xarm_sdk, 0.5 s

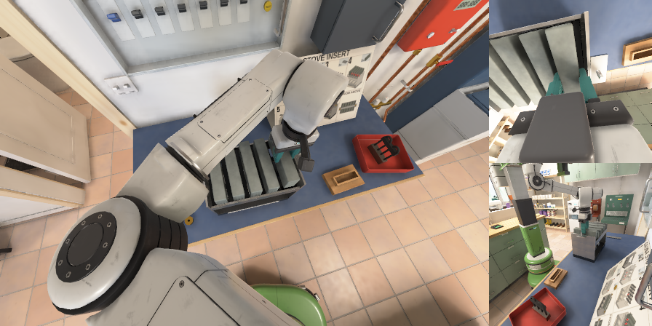R 718 89 230, 0 1 -100, 26 -97 -1, 34. Camera 502 197 650, 41 1 -91, 3 -100 0
arm.set_servo_cartesian([717.6, 89.2, 229.8, -179.5, -0.1, 14.8])
arm.set_gripper_position(305)

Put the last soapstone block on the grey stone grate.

arm.set_servo_cartesian([717.3, 89.4, 222.0, -179.4, -0.1, 14.8])
arm.set_gripper_position(197)
